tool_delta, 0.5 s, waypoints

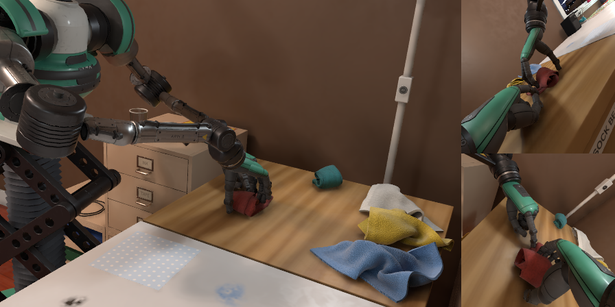R 59 472 1024, 4 100 3, 68 -5 74, 74, tips 15 4 124, 21 92 125, 4 93 125, -13 91 122, -28 91 108. L 59 507 1142, 23 90 -37, -48 44 76, 0, tips 33 -78 95, 28 -109 121, 5 -41 64, -10 -37 59, -22 -38 54. Base. Camera 670, 2 33 94, 100 -7 0

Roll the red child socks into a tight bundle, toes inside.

R501506502492500500480t500515500i500491500m500494500r500493500l500494501 L500500500t500499500i500500500m500500500r500500500l500500500 B500500500
